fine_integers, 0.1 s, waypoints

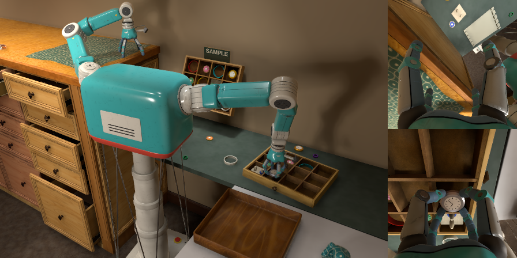R 212 -558 56, 0 1 -100, -51 86 1, 40, tips 0 -26 123, 26 0 123, 0 28 123, -28 0 123. L 385 289 461, 0 0 -100, 0 -100 0, 126, tips 0 73 123, 73 0 123, 0 -73 123, -73 0 123. Base. Camera -1083 -797 1021, 78 38 -50, 43 -90 -2
21231,-55831,5571,8361,-30272,-150,4043,0,-2573,12338,2645,0,12282,0,2810,12280,-2757,0,12279,38544,28909,46114,31407,13,-21,12610,0,7273,12311,7280,0,12308,0,-7278,12309,-7280,0,12308,0,0,0

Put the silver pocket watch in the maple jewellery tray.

21209,-55841,4598,8139,-30335,-127,2552,0,-1540,11914,1362,100,11795,-100,1417,11787,-1447,100,11860,38541,28838,46121,31407,13,-13,12610,0,7273,12311,7280,0,12308,0,-7278,12309,-7280,0,12308,-14,-5,5
